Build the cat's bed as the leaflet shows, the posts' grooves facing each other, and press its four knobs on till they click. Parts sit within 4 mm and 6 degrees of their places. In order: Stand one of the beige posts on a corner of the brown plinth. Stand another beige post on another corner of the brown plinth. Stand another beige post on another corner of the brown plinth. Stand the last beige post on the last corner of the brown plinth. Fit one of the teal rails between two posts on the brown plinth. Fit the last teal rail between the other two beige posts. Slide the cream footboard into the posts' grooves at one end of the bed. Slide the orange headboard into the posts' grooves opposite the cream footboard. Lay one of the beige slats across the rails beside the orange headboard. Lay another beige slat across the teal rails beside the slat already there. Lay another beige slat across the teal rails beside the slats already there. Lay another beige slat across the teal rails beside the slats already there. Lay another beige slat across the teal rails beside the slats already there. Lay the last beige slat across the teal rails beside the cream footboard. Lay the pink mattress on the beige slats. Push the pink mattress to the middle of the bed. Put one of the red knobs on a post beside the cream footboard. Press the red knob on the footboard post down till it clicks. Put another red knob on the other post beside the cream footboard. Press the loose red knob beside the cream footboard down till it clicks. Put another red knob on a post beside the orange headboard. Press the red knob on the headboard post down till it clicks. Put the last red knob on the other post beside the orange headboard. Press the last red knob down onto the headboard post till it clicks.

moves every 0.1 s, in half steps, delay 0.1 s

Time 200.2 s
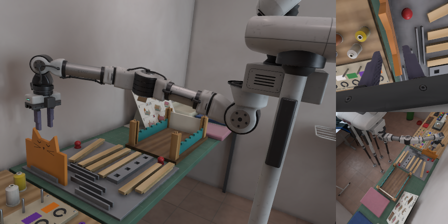C516 R393587462499600500548500588036e483539472

R499522498
R499544498
R499556498
R500554500
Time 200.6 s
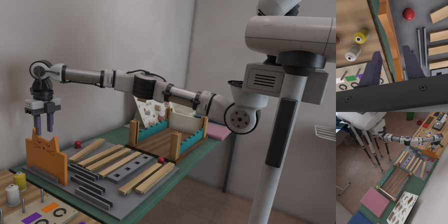C516 R393595461499600500548500588036e483543473

R502552499
R502550499
R500544500
R500534500
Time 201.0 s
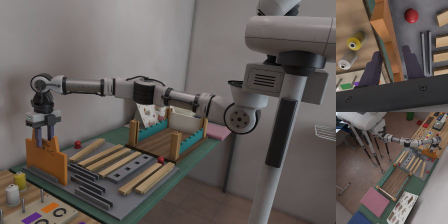C516 R393607461499600500548500588036e483548474

R500518500
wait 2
R500500500500500500464
R500500500
hold
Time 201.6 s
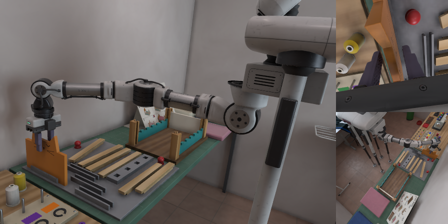C516 R393608461499600500548500588036e483550475

hold
hold
hold
hold
